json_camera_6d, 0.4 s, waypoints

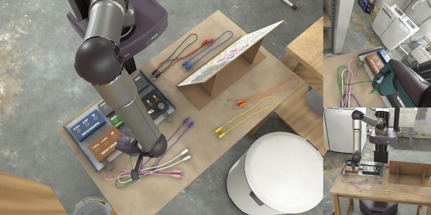R -121 169 1071, 5 38 92, -93 -33 19, 0, tips 16 37 124, 17 48 124, 6 45 63, -10 43 56, -22 42 51. Base. Camera 1149, -5 -38 -92
{"arm": {"position": [-0.121, 0.169, 1.071], "rotation": [-0.371, 0.865, -0.337, -0.927, -0.325, 0.185], "gripper": 0.000, "thumb": [0.016, 0.037, 0.124], "index": [0.017, 0.048, 0.124], "middle": [0.006, 0.045, 0.063], "ring": [-0.010, 0.043, 0.056], "little": [-0.022, 0.042, 0.051]}, "base": [0.000, 0.000, 0.000]}

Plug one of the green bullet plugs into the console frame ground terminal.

{"arm": {"position": [-0.150, 0.229, 1.114], "rotation": [-0.372, 0.864, -0.339, -0.927, -0.325, 0.187], "gripper": 0.000, "thumb": [0.016, 0.049, 0.119], "index": [0.019, 0.038, 0.120], "middle": [0.006, 0.045, 0.062], "ring": [-0.011, 0.042, 0.056], "little": [-0.021, 0.042, 0.051]}, "base": [0.000, 0.000, 0.000]}
